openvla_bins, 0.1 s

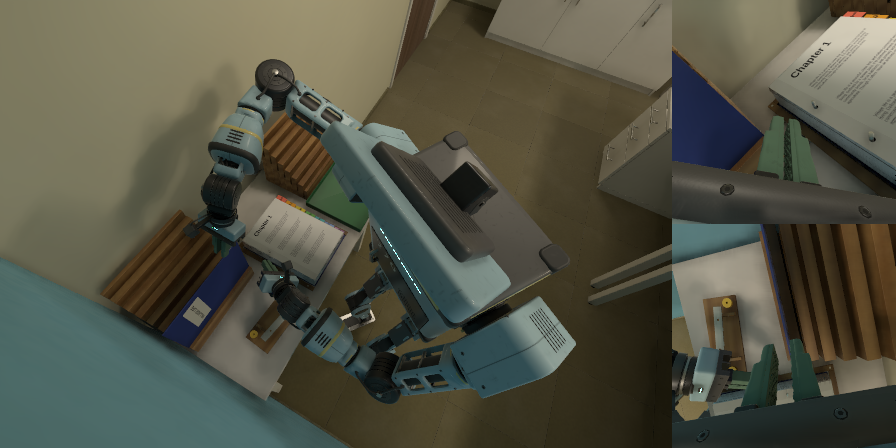R -311 71 893, -25 70 68, -87 -46 16, 14. L -224 130 1063, -51 -46 72, 76 14 63, 4. Base. Camera 1126, 6 -48 -87

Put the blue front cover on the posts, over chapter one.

125 134 131 128 128 128 32 128 128 128 128 128 128 16 128 128 128
